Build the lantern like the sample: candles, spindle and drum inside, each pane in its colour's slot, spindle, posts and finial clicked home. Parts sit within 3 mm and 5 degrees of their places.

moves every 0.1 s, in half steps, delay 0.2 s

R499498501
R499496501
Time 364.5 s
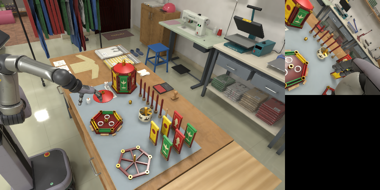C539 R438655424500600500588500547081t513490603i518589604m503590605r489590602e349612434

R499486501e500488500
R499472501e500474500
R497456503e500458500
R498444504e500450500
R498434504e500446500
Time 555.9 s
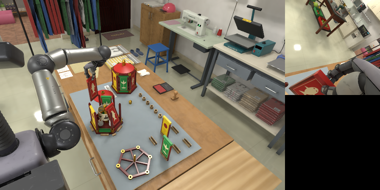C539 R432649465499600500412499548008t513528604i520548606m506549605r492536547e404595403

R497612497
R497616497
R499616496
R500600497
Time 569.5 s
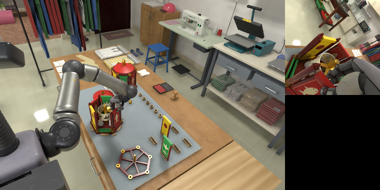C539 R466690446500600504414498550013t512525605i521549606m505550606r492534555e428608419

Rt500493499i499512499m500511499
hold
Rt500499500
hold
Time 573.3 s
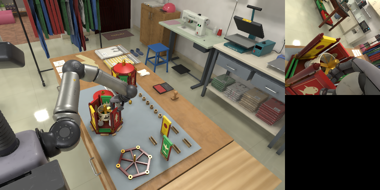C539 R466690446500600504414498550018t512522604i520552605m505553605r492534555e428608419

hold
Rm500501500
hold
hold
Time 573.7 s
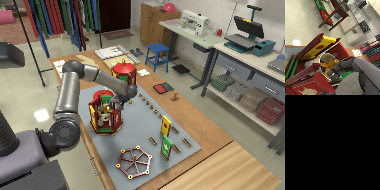C539 R466690446500600504414498550036t512515604i520563605m505563605r492534555e428608419

hold
Rt500506500i500496500m500495500
hold
Rm500495500
Rt500504500i500496500m500495500
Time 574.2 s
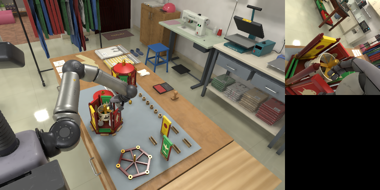C539 R466690446500600504414498550035t512516605i520562605m505563605r492534556e428608419

Rt500504500m500495500
Rt500504500i500496500m500495500
Rt500504500i500496500m500495500
Rt500504500m500495500
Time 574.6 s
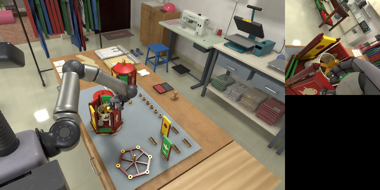C539 R466690446500600504414498550023t512522605i520557605m505556605r492534556e428608419

Rt500505500i500496500m500495500
Rt500505500i500496500m500495500
Rt500505500m500494500
Rt500500499i500496500m500500499
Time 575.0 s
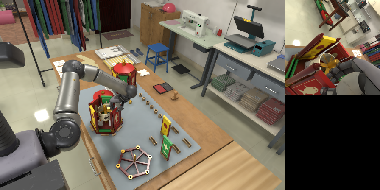C539 R466690446500600504414498550013t512526605i520553605m505550606r492534556e428608419

Rt500499499i500496500m500500499
Ri500496500
Rt500502500i500501500m500499500
Rt501508499i500500499m500497499r500500499
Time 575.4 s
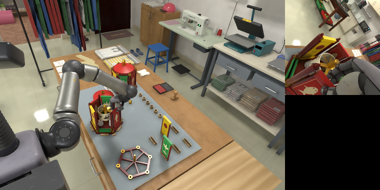C539 R466690446500600504414498550011t512526605i520549605m505550606r492534556e428608419

Rt501512497i499498499m500495498r500500497
Rt501513496i499495498m500494497
Rt500505498i500497499m500497498r500500499
Rt500498500i501500500m499500500r500500502
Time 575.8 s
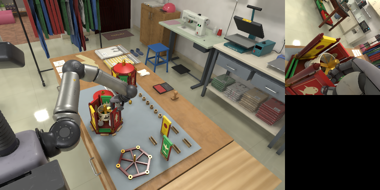C539 R466690446500600504414498550009t513528605i520549605m506549606r492534555e428608419

Rt500497500i500502500m500502500
Rt500496500i500504500m500503500
Rt500496500i500505500m500504500
Rt500492500i500508500m500509500
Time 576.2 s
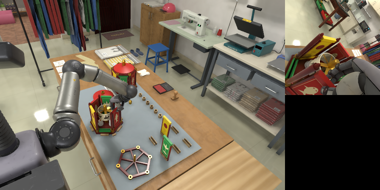C539 R466690446500600504414498550011t512526604i520549605m505550605r492534555e428608419

Rt500490500i500511500m500512500
Rt500492500
hold
hold
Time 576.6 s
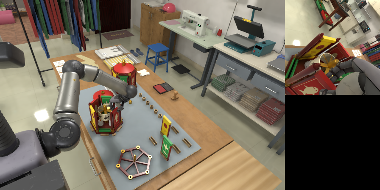C539 R466690446500600504414498550026t512519604i520558605m506558605r492534555e428608419

hold
hold
hold
hold
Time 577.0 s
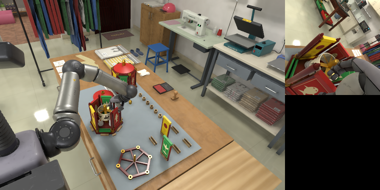C539 R466690446500600504414498550036t512515604i520563605m506564605r492534555e428608419

R499480499
R500460497497502500500t500505500i500497500m500496500
R512434489499510501500i500499500m500498499
R525418477499524501500t501509499i499497500m500496499r500500498
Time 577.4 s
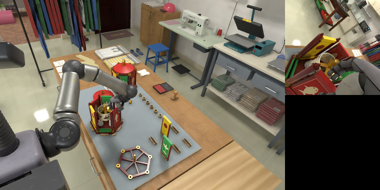C539 R466689446500600504414498550037t512515604i520563605m506564605r492534555e428608419

R549422462500542500500t500501500i500501500m500499500r500500501
R570436449499560499500t501503499i500498500m500498500r500500499
R586456439499570499500t500498501m500499501r500500501e523482492
R593472435499576501500t500502500i500499500m500499500
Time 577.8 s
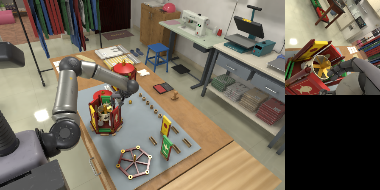C539 R470678444500600503419498559027t513521604i520561605m506560605r492534554e427602416

R594482434499578501500t500507499i500497500m500498499r500500499
R594490434499578501500t500499500i500499500m500499500r500500501
R594496434499578499500
R594498434499578499500m500501501r500500501
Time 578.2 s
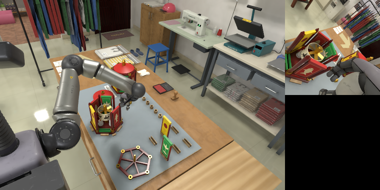C539 R484672434500600502449498586025t513522604i520560605m506559605r492534555e431599415

R594498434499578499500
R594500434499578501500
R594500434499578501500
R594502434499578501500
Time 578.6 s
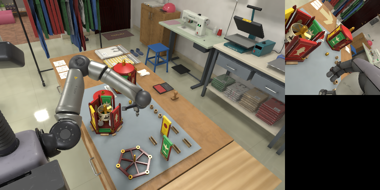C539 R500672423501600501490499600027t513520604i520559605m506559605r492534556e438600415

R593502435500578500500
R593506435500578500500
R593510435500578500500
R593518433500576500500
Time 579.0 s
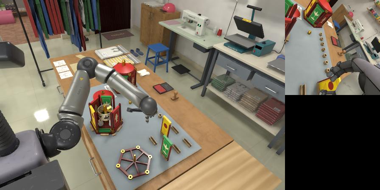C539 R515673413500600500533500594027t513520604i520559605m506559605r492534556e446602415

R590532435500574500500
R584546441499570499500
R564556454499554499500
R541556470499536499500
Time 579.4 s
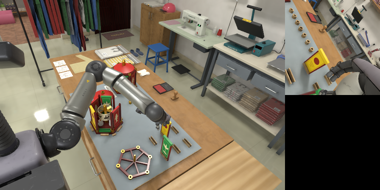C539 R530675403499600500569500572027t513520604i520559605m506559605r492534556e455606415

R518542484
hold
R499506499500502500500
R497500500
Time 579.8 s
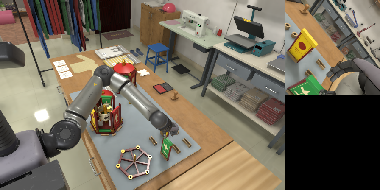C539 R539684397499600500585501553027t513520604i520559605m506559605r492534556e461610414

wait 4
R497498500
hold
hold
R496516501500498497500
R496532501t500504500i500497500m500495500
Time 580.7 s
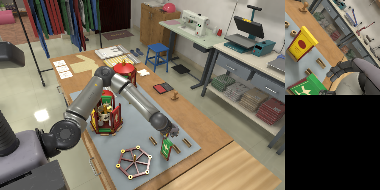C539 R539685396499600500586501552027t513520604i520559605m506559605r492534556e462611414

R496542501500498497500t500505500i500496500
R499540501t500505500m500495500
R500526500t500504500i500496500m500494500
R499514499t500504500i500496500m500495500
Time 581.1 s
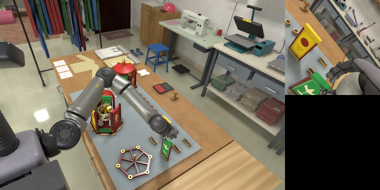C539 R539690397500600500585500553020t513523604i520556605m506555605r492534556e463612414

Rt500504500m500494500
Rt500504500i500496500m500494500
Rt500504500i500496500m500494500
Rt500499500i500496500m500500499
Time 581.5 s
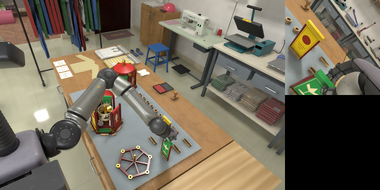C539 R539693397500600500585499553011t513527605i520552605m506550606r492534556e464613414

Ri500496501
Ri500495500
Rt500507498i499499499m499495499
R497498500t501513497i499498498m499493498r500500498
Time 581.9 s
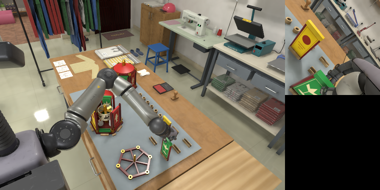C539 R539693397500600500585500553011t513525605i520548606m506549605r492534556e464613414

R497492500t501516496i499497498m499492498
R497482500i499496498r500500497
R497466500t501513496i499495498m500492497
R497452500m500492496r500500498
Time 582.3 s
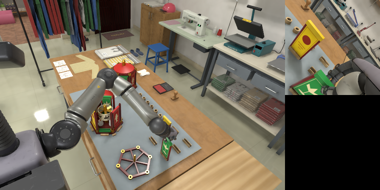C539 R539692397500600500585500553008t513528605i520548605m505548606r492534554e464613414

R499444499r500500498
R499446499
R497460500r500500498
hold
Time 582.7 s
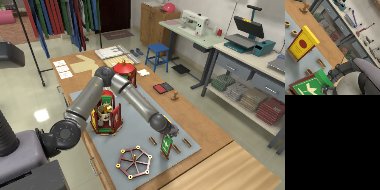C539 R539685397500600500585499553008t513528605i520548605m506547606r492534552e462611414

Rr500500498
hold
Rr500501498
hold
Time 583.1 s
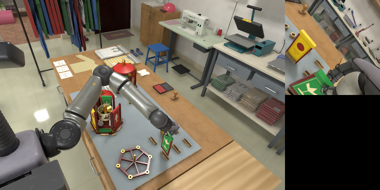C539 R539682397500600500585500553008t513528605i520548605m506547606r492534549e460610414

B503501499
B510502495
Rm499492496r500501499 B522504490
B533507485
B544509481
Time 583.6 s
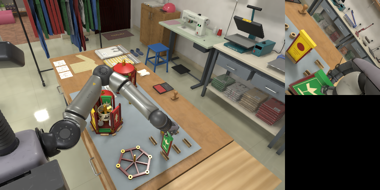C539 R538682397500600501585500552008t513528605i520548605m506547606r492535548e460610415

B553511477
B560512473
B564513470
B567512469
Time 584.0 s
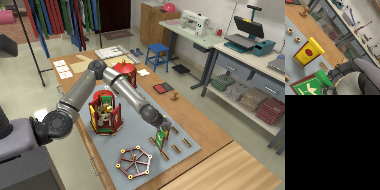C539 R529682404500600500588500547008t513528605i520548605m505547606r492536547e452610425

B568513469
B567513470
B563512472
B558511474
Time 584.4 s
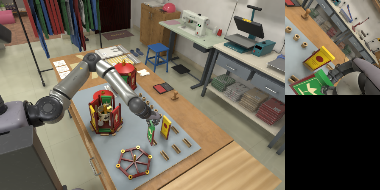C539 R517682414500600500592500539008t513528605i520548605m505547606r492536547e443610441

Rt500512496i499496499 B551510477
B542509481
B531506486
B519504491
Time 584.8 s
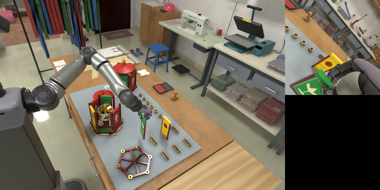C539 R507682424501600500595500532008t513528605i520549605m505547606r492536547e435610457

B508502496
hold
hold
hold
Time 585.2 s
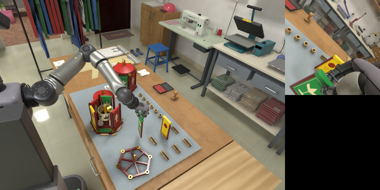C539 R505682427500600500595500530008t513528605i519549605m505547606r492536547e433610463

hold
hold
hold
Rt499512496
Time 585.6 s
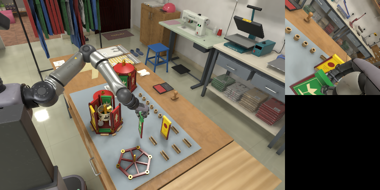C539 R505682426500600500595500530008t513528605i519549605m505547606r492536547e433610463

hold
hold
R480482496500488500500
R461466493500476500500
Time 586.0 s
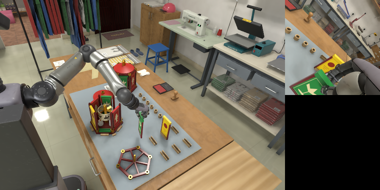C539 R505682426500600500595500530008t513528605i519549605m505547606r492536547e433610463

R433438486500456500500
R410418483500442500500
R394404484500430500500m499491495
R386398489500424500500
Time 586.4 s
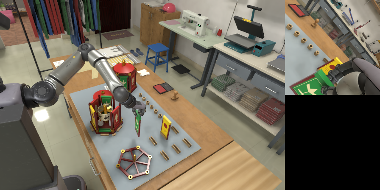C539 R499676425500600500590500544008t513528605i519549605m505547606r492536547e431608463

R383394497500422500500
R384392507500420500500e462456494
R386394519501420501500e440432485
R387398529501420501500e415408470
